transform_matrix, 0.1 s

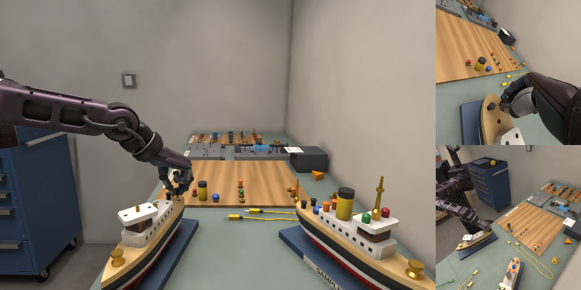R 247 -600 112, 8 1 -100, 90 -43 6, 3, tips 13 31 104, 20 47 105, 6 44 104, -8 35 49, -18 34 45. Base. Camera -120 -993 357, 77 58 -26, 60 -80 -1
matrix: 0.423 0.903 0.076 0.247 0.905 -0.425 0.011 -0.600 0.042 0.064 -0.997 0.112; gripper: 0.003; thumb: 0.013 0.031 0.104; index: 0.020 0.047 0.105; middle: 0.006 0.044 0.104; ring: -0.008 0.035 0.049; little: -0.018 0.034 0.045
base: 0.000 0.000 0.000

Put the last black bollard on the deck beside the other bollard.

matrix: 0.423 0.903 0.077 0.247 0.905 -0.425 0.009 -0.602 0.041 0.066 -0.997 0.108; gripper: 0.000; thumb: 0.015 0.035 0.103; index: 0.019 0.042 0.104
